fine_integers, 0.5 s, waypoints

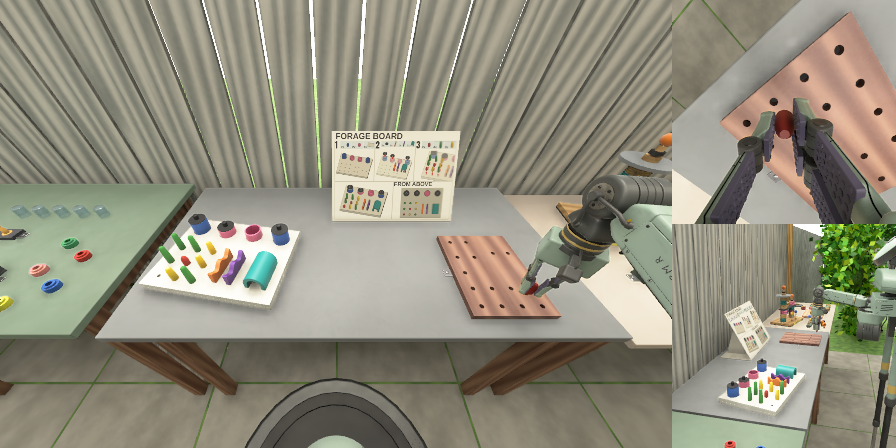R 531 -447 95, 1 -1 -100, 64 77 0, 15. Base. Head 0 42. Camera 239 0 552, 74 0 -67, 0 -100 0
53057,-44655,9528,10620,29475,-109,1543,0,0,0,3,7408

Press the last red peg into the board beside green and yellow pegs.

54710,-24692,11412,10647,29518,15,26,8,-18,-3,25,7407
